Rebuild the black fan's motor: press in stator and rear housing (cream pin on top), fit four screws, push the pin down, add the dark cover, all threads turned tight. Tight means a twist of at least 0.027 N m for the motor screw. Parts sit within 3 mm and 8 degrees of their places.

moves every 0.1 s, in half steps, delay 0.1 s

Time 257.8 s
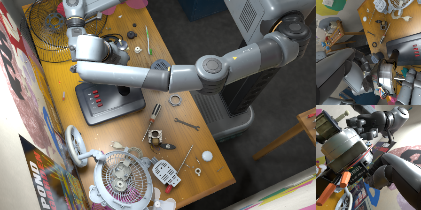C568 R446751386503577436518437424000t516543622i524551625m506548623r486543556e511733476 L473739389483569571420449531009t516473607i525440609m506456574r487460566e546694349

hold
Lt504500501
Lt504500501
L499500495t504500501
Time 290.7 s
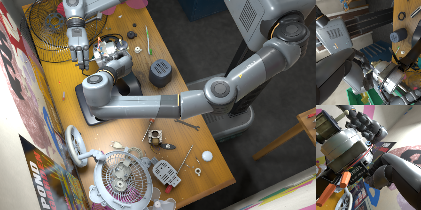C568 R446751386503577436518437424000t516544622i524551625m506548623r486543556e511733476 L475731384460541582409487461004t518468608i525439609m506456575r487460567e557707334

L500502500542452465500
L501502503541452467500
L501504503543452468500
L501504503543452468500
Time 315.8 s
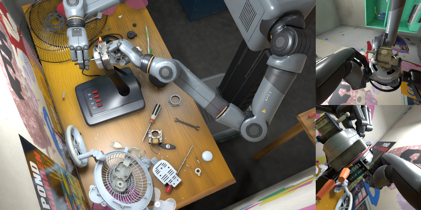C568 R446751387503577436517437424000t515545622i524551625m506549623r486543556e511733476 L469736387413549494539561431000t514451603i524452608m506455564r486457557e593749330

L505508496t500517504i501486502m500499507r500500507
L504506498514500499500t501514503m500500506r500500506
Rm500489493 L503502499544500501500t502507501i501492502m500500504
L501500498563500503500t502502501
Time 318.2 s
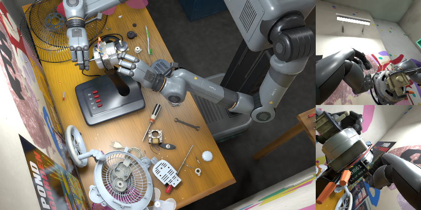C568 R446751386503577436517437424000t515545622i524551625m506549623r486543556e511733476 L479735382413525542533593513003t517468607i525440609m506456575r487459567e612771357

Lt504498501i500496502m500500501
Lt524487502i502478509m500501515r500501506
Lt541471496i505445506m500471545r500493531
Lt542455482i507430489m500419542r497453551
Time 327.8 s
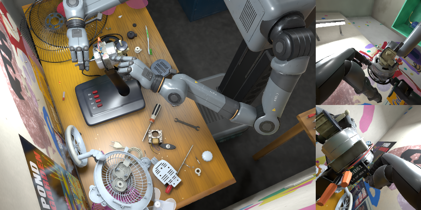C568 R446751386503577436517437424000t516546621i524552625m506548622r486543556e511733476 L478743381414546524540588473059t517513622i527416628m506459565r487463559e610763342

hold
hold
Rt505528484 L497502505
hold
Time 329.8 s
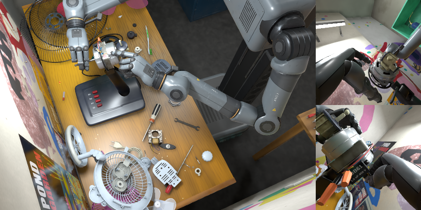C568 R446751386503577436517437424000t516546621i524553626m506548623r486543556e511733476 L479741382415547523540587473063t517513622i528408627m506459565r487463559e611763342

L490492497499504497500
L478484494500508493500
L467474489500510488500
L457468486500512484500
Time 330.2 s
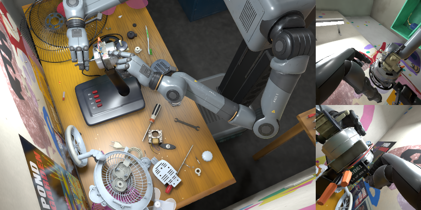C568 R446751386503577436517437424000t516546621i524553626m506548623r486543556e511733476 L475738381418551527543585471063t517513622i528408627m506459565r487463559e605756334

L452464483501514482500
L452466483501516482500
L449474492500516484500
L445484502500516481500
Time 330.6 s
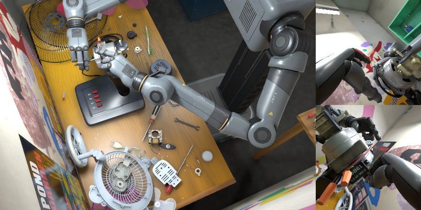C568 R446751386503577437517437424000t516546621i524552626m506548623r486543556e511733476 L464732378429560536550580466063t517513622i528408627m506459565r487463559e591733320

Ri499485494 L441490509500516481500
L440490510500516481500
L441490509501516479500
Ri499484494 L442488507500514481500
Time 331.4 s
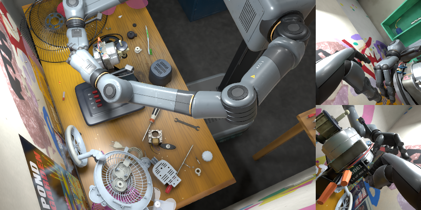C568 R446751386503577436517437424000t516546621i524553626m506548623r486543556e511733476 L444730381453574548560567456063t517513622i528408627m506459565r487463559e564691327

hold
hold
hold
hold
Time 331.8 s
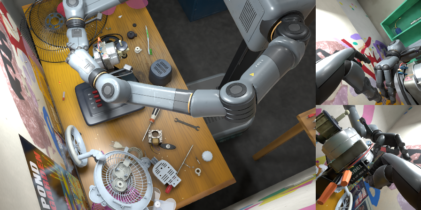C568 R446751386503577436517437424000t516546621i524553626m506548623r486543556e511733476 L444730381454574548560566455063t517513622i528408627m506459565r487463559e563690328

L520502498499494506500
L537506497500490512500
L550506495501488514500
L556506497500486516500
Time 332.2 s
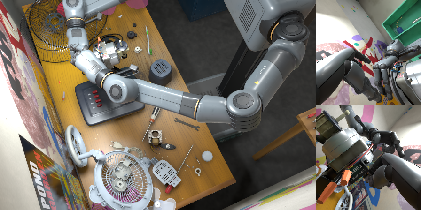C568 R446751386503577436517437424000t516546621i524553626m506548622r486543556e511733476 L450731380446571545558570459063t517513622i528408627m506459565r487463559e572699321

L559506496500486519500
L560504494499486521500
L562504491499484521500
L561512495499482521500
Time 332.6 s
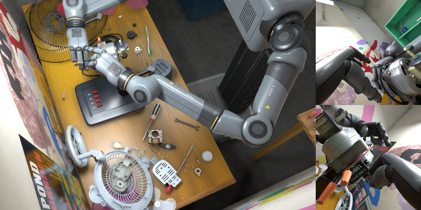C568 R446751386503577436517437424000t516546621i524553626m506548622r486543556e511733476 L462732379432563537552578464063t517513622i528408627m506459565r487463559e589728318

L560524506502484520500
L556534515502484520500
L553538521500484519500
L547534519501486517500
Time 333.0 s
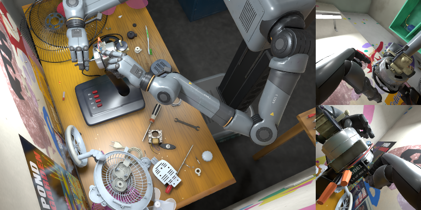C568 R446751386503577436517437424000t516546621i524553626m506548622r486543556e511733476 L474738380420552528545584470063t517513622i528408627m506459565r487463559e604755332

L537526516501490514500
L524516510499494509500
hold
hold
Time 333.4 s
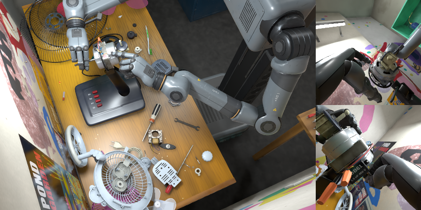C568 R446751386503577436517437424000t516546621i524553626m506548622r486543556e511733476 L480741381415546524540587473063t517513622i528408627m506459565r487463559e612764342

L501500503
hold
L503506499
L505518496503500499500
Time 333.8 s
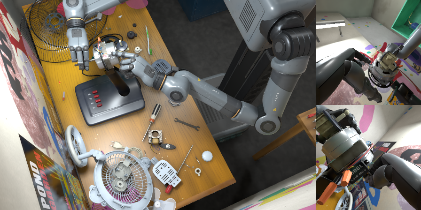C568 R446751386503577436517437424000t516546621i524553626m506548622r486543556e511733476 L480742382415546524540588473063t517513622i528408627m506459565r487463559e612764342

L503524495
L500516500
L496508502
Rt505529483 L495502501
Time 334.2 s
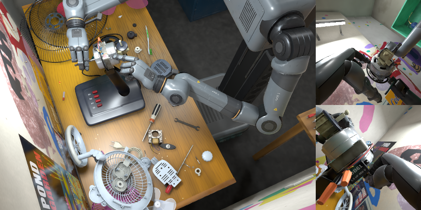C568 R446751386503577436517437424000t516546621i524553626m506548622r486543556e511733476 L479745381415546524540588474063t517513622i528408627m506459565r487463559e613764343

L494500499
L494500499
L496500500i500499500
hold
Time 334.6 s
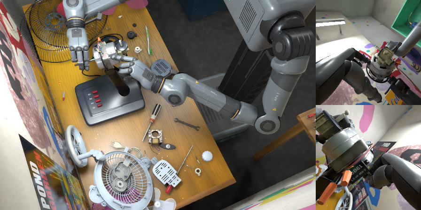C568 R446751386503577436517437424000t516546621i524553626m506548622r486543556e511733476 L478746381415546525540588474063t517513622i528408627m506459565r487463559e612764343

hold
L498496499490500497500
L497492498481502493500
L497488498477504491500
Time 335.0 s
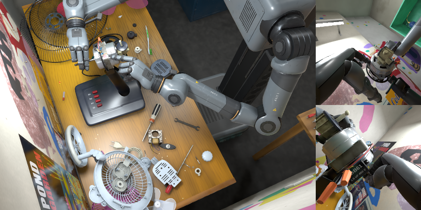C568 R446751386503577436517437424000t516546621i524553626m506548622r486543556e511733476 L478745381416549522541585467063t517513622i528409628m506459565r487463559e611761339

L498490496477504491500
L497490498476502493500e484464460
L497490501479502492500e485466467
Rt506529483 L497494501487502494500
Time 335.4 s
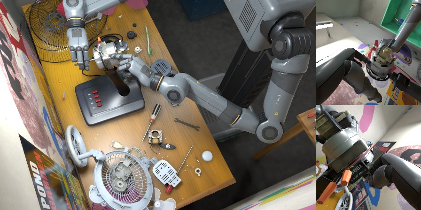C568 R446751386503577436517437424000t516546621i524553626m506548622r486543556e511733476 L478743380419556516544577453062t517513622i527409628m506459565r487463559e608753330

hold
hold
L502502504504498500500
L506502506512496503500
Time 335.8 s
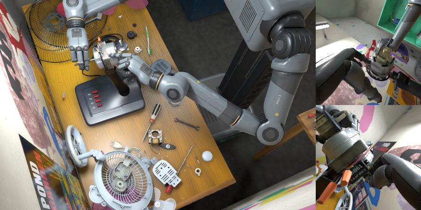C568 R446751386503577436517437424000t516546621i524553626m506548622r486543556e511733476 L478743380419557516544576453063t517513622i528408627m506459565r487463559e607752329

L509498508522496506500
L509496508527496509500i500499500
L506498506519496507500
L502498501
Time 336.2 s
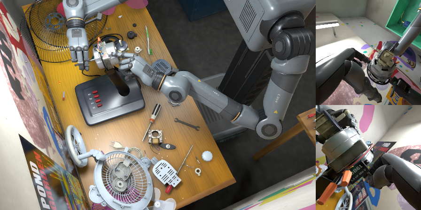C568 R446751386503577436517437424000t516546621i524553626m506548622r486543556e511733476 L480742381416550522542585467064t517513622i528407627m506459565r487463559e611761339

hold
hold
L502508501508498502500
L503518499513498506500
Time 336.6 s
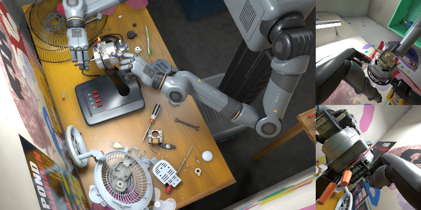C568 R446751386503577436517437424000t516546621i524553626m506548622r486543556e511733476 L479743381416549523541586469064t517513622i528407627m506459565r487463559e611762341

L501518498510498503500
L497510498
L494504499
L495500501
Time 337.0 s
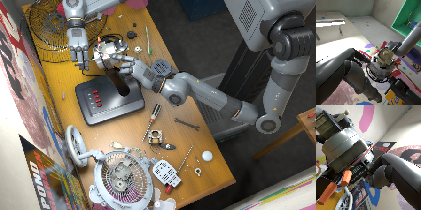C568 R446751386503577436517437424000t516547621i524553626m506548622r486543556e511733476 L479745381415547524540588473064t517513622i528407627m506459565r487463559e612764343

L496500500i500499500
L494502499
hold
hold
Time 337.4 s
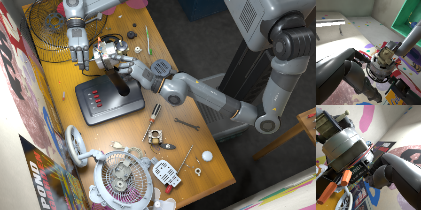C568 R446751386503577436517437424000t516546621i524553626m506548622r486543556e511733476 L478745381415546524540588473064t517513622i528407627m506459565r487463559e611764343

hold
L496498500495500497500
L496496500489500495500
L496494500487502494500
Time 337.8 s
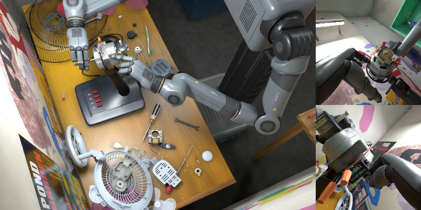C568 R446751386503577436517437424000t516546621i524553626m506548622r486543556e511733476 L478745381415548523540586470063t517513622i528407627m506459565r487463559e611763341

L496496500487502494500
L496498500491500495500
hold
hold
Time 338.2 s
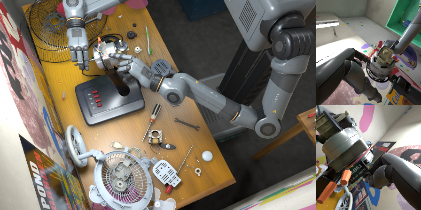C568 R446751386503577436517437424000t516546621i524553626m506548622r486543556e511733476 L478744381416551521542584464065t517513622i528404627m506459565r487463559e609760338

hold
L504500500
L510498503504500500500
L510494506508498502500
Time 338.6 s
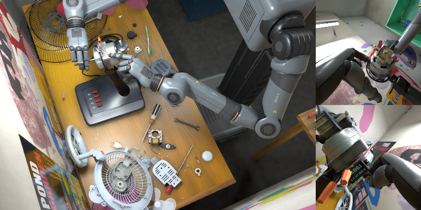C568 R446751386503577436517437424000t516547621i524553626m506548622r486543556e511733476 L478744381416551521542584465065t517513622i528405627m506459565r487463559e610760338

L508488507510498503500i500499500
L506490506508498502500i500499500
L503496502
hold
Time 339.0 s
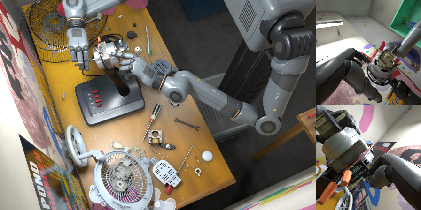C568 R446751386503577436517437424000t516547621i524553626m506548622r486543556e511733476 L479743382415548523541586471065t517513622i528405627m506459565r487463559e612763342

hold
hold
Li500498499m500500501
Li501495499m500500503r500499501
Li501492498m500498507r500499504
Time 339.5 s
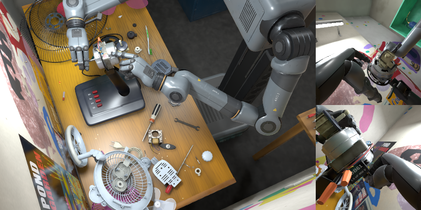C568 R446751386503577436517437424000t516547621i524553626m506548622r486543556e511733476 L479743382415548523541586471066t517513622i528403626m506459566r487462560e612763342

Li501492498m500498507r500498506
Lm500498505r500498506
Lm500498504
Rt505528482i499485494m500490494
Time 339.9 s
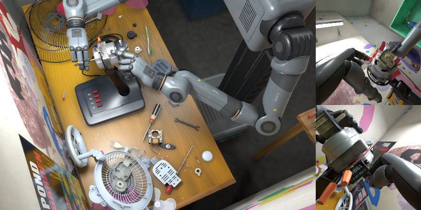C568 R446751386503577436517437424000t516547621i524553626m506548622r486543556e511733476 L479743382415548523541586471070t517513622i529396624m506457573r487460566e612763342

Ri499486494m500491494
Rt505527482
Lt500490502i500504501
Rt505527483 L499496502t500484502i499509501
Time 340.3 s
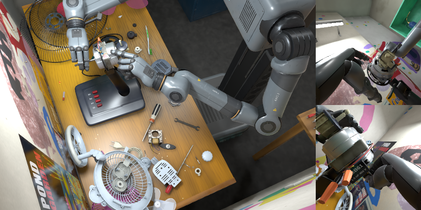C568 R446751386503577436517437424000t516548620i524553626m506549622r486543556e511733476 L479743382415548523541586471068t517511622i529398625m506456575r487460567e612763342

Rt504522489i498482493 L498494503499500502500t500483497i499511500
Rm500490495 L497492505t500487493i499507499
Rt504525487i499484494 L495494504t500488486i500504498
Ri499484493m500490494 L495494504t500489488i500506492
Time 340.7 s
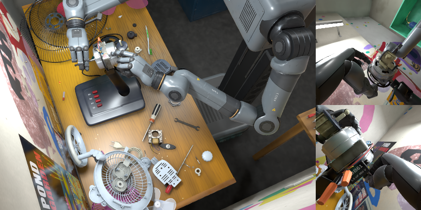C568 R446751386503577436517437424000t516546621i524553626m506548622r486543556e511733476 L478741382415548523541586470040t517490616i527410625m506456575r487460567e610763342

L494494506499498502500t500490492i500510486
Rt504526486 L494494506t500491497i500510486
L497494505t500490499i499509491
L498492503t500488499i499510496
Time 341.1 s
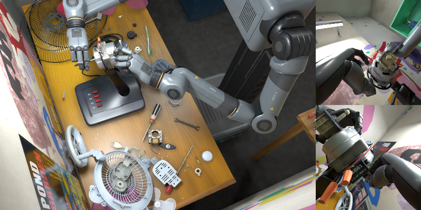C568 R446751386503577436517437424000t516547621i524553626m506548623r486543556e511733476 L477741383415547522540587470021t517477608i527424610m506456575r487460567e608764344

L495492504i499509499
L495494504499500502500t500496500i499512500
L495494504t500499500i500505500
L497492505499498502500t500499500i500505500
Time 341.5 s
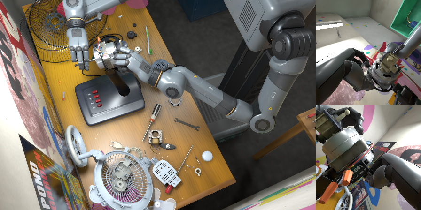C568 R446751386503577436517437424000t516547621i524553626m506548623r486543556e511733476 L475739384414547521540587470006t517469608i525436609m506456575r487460567e607764344

L497492505t500505499i500503499
L497494505t500498497i499510496m500500498r500500498
L495494504t500499500i500502500m500501500r500499500
L495494504499500502500m500500501r500500501
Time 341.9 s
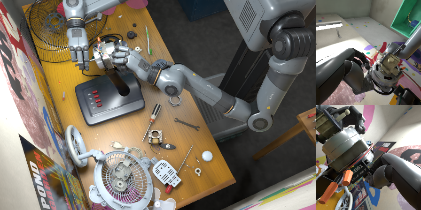C568 R446751386503577436517437424000t516547621i524553626m506548623r486543556e511733476 L474738385414546521540587470002t517468606i525443607m506456574r487460566e605765345

Ri499484494 L495492504t500498500i500501500m500500501r500500501
L497492505t501491496i499509495m500500497r500500497
Ri499483493 L497494505500498500500t500500501i500498501m500499500r500500499
L495494504m500500501r500500501
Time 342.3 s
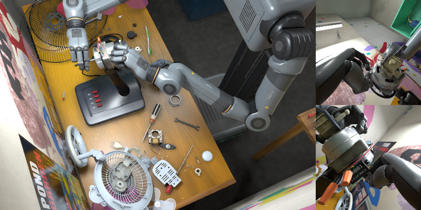C568 R446751386503577436517437424000t516547621i524553626m506548623r486543556e511733476 L473737386413546520539587470000t518464605i525446606m506456573r487460565e603765347

L495494504499498502500
hold
hold
L500500500
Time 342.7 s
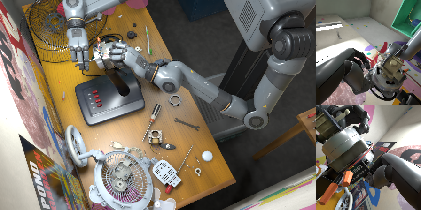C568 R446751386503577436517437424000t516547621i524553626m506548623r486543556e511733476 L472736386413545519539587470003t517468608i525439609m506456575r487460567e602766348

L493504500
L486506501
L488504500
hold
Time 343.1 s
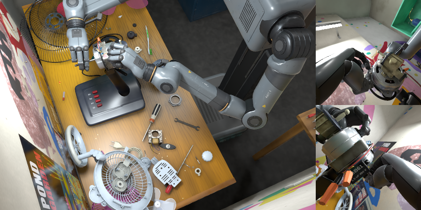C568 R446751386503577436517437424000t516547621i524553626m506548623r486543556e511733476 L470737386413545519539587470003t517468608i525439609m506456575r487460567e601765348

hold
R500498500
R500500500
hold
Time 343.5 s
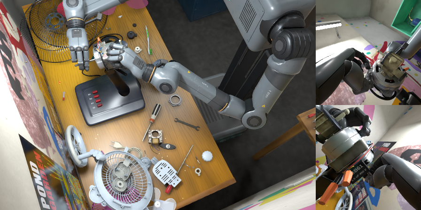C568 R446751386503577436517437424000t516547621i524553626m506548623r486543556e511733476 L470737386413545519539587470004t517468608i525439609m506456575r487460567e601765348

hold
L499502502517494510500t500495500i500503500
L498504503531486519500t500493500i500505500
L497506505521486515500t500494500i499505500
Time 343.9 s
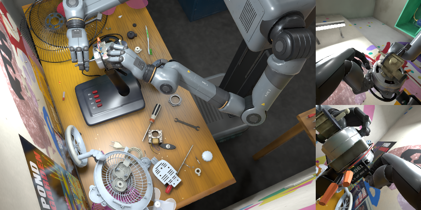C568 R446751386503577436517437424000t516547621i524553626m506548623r486543556e511733476 L470737386409537520534592481000t517465608i525442609m506456575r487460567e603771359

L494502506506490509500i499505500
Lt500502500i499505500
Lt501500499i500503498
Lt502492496i499507494m500500497r500500497
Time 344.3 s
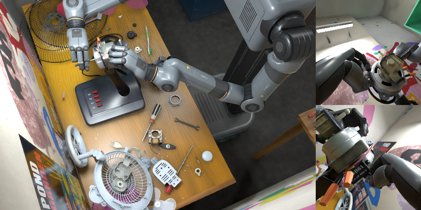C568 R446751386503577436518437424000t516547621i524553626m506548623r486543556e511733476 L470737386407533516531594486000t517465607i524447609m506456575r487460567e603773367

Lt503485492i499512490
Lt503483492i499514490m500500497r500500497
Li499515490m500500497r500500497
Li499515489m500500497r500500497
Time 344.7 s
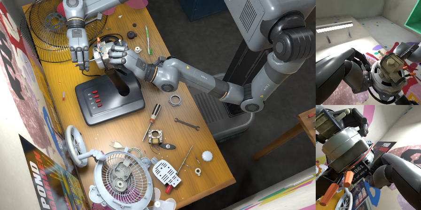C568 R446751386503577436518437424000t516547621i524553626m506548623r486543556e511733476 L470737386407533517531594486000t516457604i524449607m506456571r487460563e603773367

Lt504488494i499514491m500500497r500500497
L497508501497500498500m500500497r500500497
L496506502487502494500t505488494i499515491m500500497
Rt504526485 L498506503476504490500t505489493i499515490m500500497r500499497
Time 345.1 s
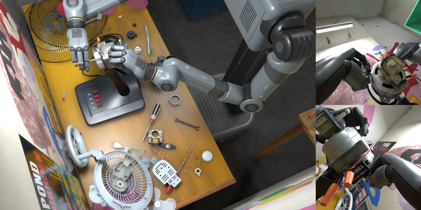C568 R446751386503577436518437424000t516548621i524553626m506548623r486543556e511733476 L469736387408535516532593482000t515455604i524451607m506456567r487459559e602772365

L499506502470506489500t506489494m500500497
L497506501467506489500t506488493i499515489
L497506501467504489500m500499498r500499499
L499506502468504487500i499515489
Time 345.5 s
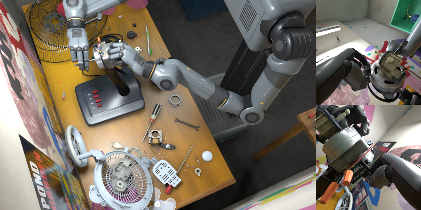C568 R446751386503577436517437424000t516548621i524553626m506548623r486543556e511733476 L469736387411544510537584460000t514454604i524451607m506456564r487458557e599766350

L500506500479504492500r500499499
Lt506488494i499515489
hold
R500500500 L500500500500500500500
